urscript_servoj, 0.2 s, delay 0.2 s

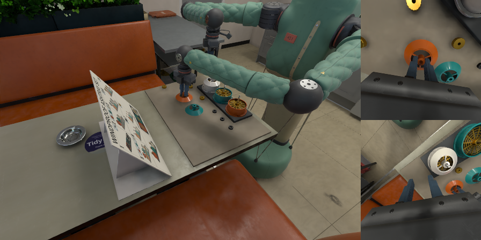R joints 84 64 -77 136 93 -97 102, 542 -258 914, 0 0 -100, 50 86 0, 36. L joints 81 8 -86 86 81 -92 93, 753 -208 798, 0 0 -100, -26 97 0, 17. Torso joints 642. Base. Camera 1242 450 1351, -43 -60 -68, -82 57 1
servoj([1.4724, 1.1145, -1.3482, 2.3674, 1.6308, -1.6962, 1.7781]) # right
rq_move(171) # right
servoj([1.4218, 0.1333, -1.5081, 1.5077, 1.4121, -1.5992, 1.6296]) # left
rq_move(215) # left
set_torso([0.642])
set_base([0.000, 0.000, 0.0000])

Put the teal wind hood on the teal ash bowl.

servoj([1.4711, 1.1125, -1.3494, 2.3666, 1.6284, -1.6954, 1.7790]) # right
servoj([1.4568, 0.2450, -1.4770, 1.6788, 1.4597, -1.6437, 1.6865]) # left
rq_move(255) # left
set_torso([0.643])
set_base([0.000, 0.000, 0.0005])
